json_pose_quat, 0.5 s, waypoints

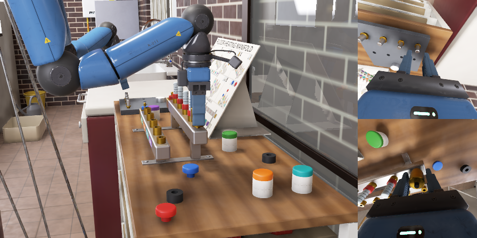R 461 -183 1018, -1 0 -100, -13 -99 0, 44. L 333 555 980, 26 0 -97, 0 100 0, 30. Base. Camera 245 -1114 1261, 17 95 -25, 98 -19 -2
{"right": {"position": [0.461, -0.183, 1.018], "rotation": [0.001, 0.998, -0.065, -0.003], "gripper": 0.044}, "left": {"position": [0.333, 0.555, 0.980], "rotation": [0.131, -0.001, 0.991, -0.001], "gripper": 0.030}, "base": [0.000, 0.000, 0.000]}

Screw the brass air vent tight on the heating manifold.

{"right": {"rotation": [0.000, 0.994, -0.112, -0.003], "gripper": 0.000}}
